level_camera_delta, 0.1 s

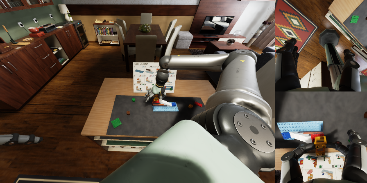R 146 576 447, -2 100 0, -100 -2 -4, 25, tips 0 -23 128, 23 78 145, 0 20 130, -23 84 143. L -372 304 36, 1 100 0, 84 -1 54, 126, tips 0 76 145, 23 -74 147, 0 -74 147, -23 -74 147. Base. Head -33 48. Camera 722, 0 74 67, 100 0 0

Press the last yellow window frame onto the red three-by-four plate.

R505511504500505499486t500517491i500500500m500473483r500498501 L499500501 B500500500 E500500
